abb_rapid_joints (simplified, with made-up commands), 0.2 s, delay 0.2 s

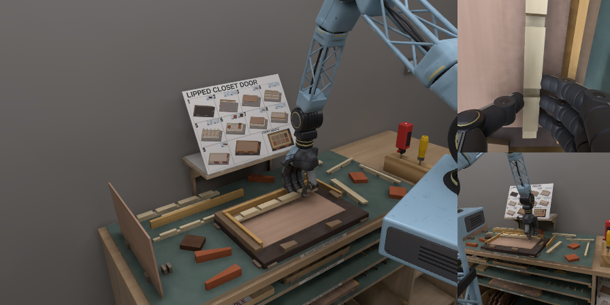R joints 22 50 0 111 2 16 -9, 635 -222 930, 6 -1 -100, 97 -24 6, 18, tips 0 -24 175, 30 17 177, 0 17 177, -30 17 178. Torso joints 699. Base. Camera -25 807 1610, 64 -65 -40, -72 -69 -5
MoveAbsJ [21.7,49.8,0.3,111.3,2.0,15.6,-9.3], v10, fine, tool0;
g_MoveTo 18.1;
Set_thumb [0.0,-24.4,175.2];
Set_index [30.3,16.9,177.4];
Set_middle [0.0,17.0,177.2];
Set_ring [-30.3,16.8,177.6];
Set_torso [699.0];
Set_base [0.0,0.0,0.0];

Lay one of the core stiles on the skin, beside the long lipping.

MoveAbsJ [21.6,50.8,0.3,111.3,2.0,14.0,-9.2], v40, fine, tool0;
g_MoveTo 3.4;
Set_thumb [0.0,-19.4,174.2];
Set_index [30.3,13.9,176.4];
Set_middle [0.0,14.0,176.2];
Set_ring [-30.3,13.8,176.7];
Set_base [0.1,0.0,0.0];
